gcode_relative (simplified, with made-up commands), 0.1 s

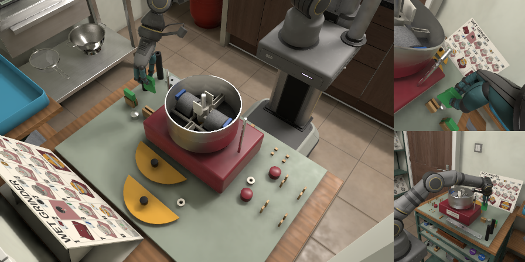R 627 -199 181, 0 0 -100, 99 16 0, 10, tips 13 26 104, 20 49 105, 6 49 106. Base. Camera 1038 337 828, -45 -38 -81, -65 76 0

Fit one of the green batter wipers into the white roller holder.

G91 G1 X-8.0 Y7.0 Z16.2 A0.0 B-0.1 C6.0 S0.0
